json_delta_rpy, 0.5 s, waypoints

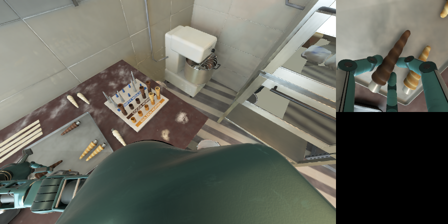R 401 504 827, 4 -13 -99, -94 -35 0, 29, tips 0 -28 152, 15 9 151, -19 11 150. Base. Camera 89 -31 1472, 44 -24 -86, -48 -88 0

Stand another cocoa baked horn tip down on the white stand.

{"arm": {"position": {"x": 119.1, "y": -57.4, "z": 51.3}, "rotation": {"roll": 22.1, "pitch": -6.9, "yaw": -25.3}, "grip": 0.09, "thumb": {"thumb_x": 0.0, "thumb_y": 9.0, "thumb_z": -2.9}, "index": {"index_x": -5.0, "index_y": -7.0, "index_z": -4.1}, "middle": {"middle_x": 3.8, "middle_y": -1.9, "middle_z": -1.4}}, "base": {"forward": -0.3, "left": 0.0, "turn_left": 0.0}}
